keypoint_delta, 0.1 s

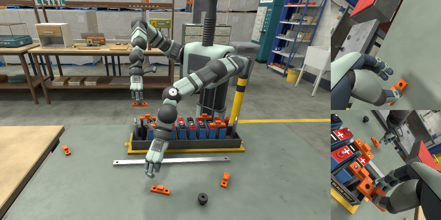R -113 380 791, -1 100 0, 6 0 -100, 9, tips 13 27 104, 20 48 105, 6 48 105, -8 36 47. L -34 497 483, -1 100 0, 35 0 94, 28, tips 13 -19 105, 20 -60 106, 5 -60 105, -9 -34 55. Base. Camera 572, 1 47 88, 100 -2 0

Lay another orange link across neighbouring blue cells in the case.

R548501485502500491501500508t502516495i498491497m499491496r500500500 L517515475496499500506499497t500500500i500501500m500500500r500500500 B500500500
